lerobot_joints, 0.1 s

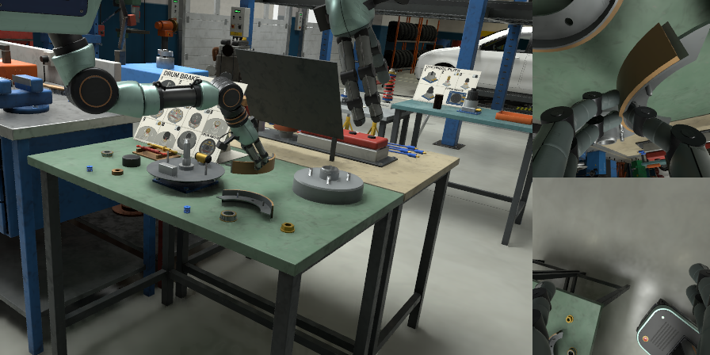R joints -8 112 139 -110 61 25, 431 -370 405, 42 -15 -89, -75 -61 -25, 126, tips 0 -75 146, 12 74 147, -12 74 147. L joints 15 -4 78 -12 -61 -89, 628 229 110, 55 11 -83, -1 99 12, 0, tips 0 9 145, 12 -8 146, -12 -6 146. Torso joints 885. Base. Camera -62 -864 490, 52 79 -31, 85 -53 8
{"right_j1.pos": -8.0, "right_j2.pos": 112.0, "right_j3.pos": 139.1, "right_j4.pos": -109.9, "right_j5.pos": 61.1, "right_j6.pos": 24.9, "right_grip.pos": 100, "right_thumb_x.pos": 0.0, "right_thumb_y.pos": -74.9, "right_thumb_z.pos": 145.6, "right_index_x.pos": 11.5, "right_index_y.pos": 73.7, "right_index_z.pos": 146.7, "right_middle_x.pos": -11.5, "right_middle_y.pos": 73.7, "right_middle_z.pos": 146.7, "left_j1.pos": 15.3, "left_j2.pos": -4.4, "left_j3.pos": 78.4, "left_j4.pos": -11.9, "left_j5.pos": -60.6, "left_j6.pos": -88.7, "left_grip.pos": 0, "left_thumb_x.pos": 0.0, "left_thumb_y.pos": 8.6, "left_thumb_z.pos": 144.6, "left_index_x.pos": 11.5, "left_index_y.pos": -7.7, "left_index_z.pos": 146.1, "left_middle_x.pos": -11.5, "left_middle_y.pos": -6.1, "left_middle_z.pos": 145.9, "t1.pos": 885.3, "forward.pos": 0.0, "left.pos": 0.0, "turn_left.pos": 0.0}

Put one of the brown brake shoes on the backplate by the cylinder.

{"right_j1.pos": -8.3, "right_j2.pos": 112.3, "right_j3.pos": 138.8, "right_j4.pos": -109.8, "right_j5.pos": 60.7, "right_j6.pos": 24.9, "right_grip.pos": 100, "right_thumb_x.pos": 0.0, "right_thumb_y.pos": -74.9, "right_thumb_z.pos": 145.6, "right_index_x.pos": 11.5, "right_index_y.pos": 73.6, "right_index_z.pos": 146.8, "right_middle_x.pos": -11.5, "right_middle_y.pos": 73.6, "right_middle_z.pos": 146.8, "left_j1.pos": 15.5, "left_j2.pos": -4.4, "left_j3.pos": 78.1, "left_j4.pos": -12.0, "left_j5.pos": -60.5, "left_j6.pos": -88.7, "left_grip.pos": 0, "left_thumb_x.pos": 0.0, "left_thumb_y.pos": -19.4, "left_thumb_z.pos": 126.7, "left_index_x.pos": 11.5, "left_index_y.pos": 14.5, "left_index_z.pos": 134.4, "left_middle_x.pos": -11.5, "left_middle_y.pos": 15.1, "left_middle_z.pos": 134.2, "t1.pos": 885.3, "forward.pos": -0.3, "left.pos": -0.2, "turn_left.pos": 0.0}
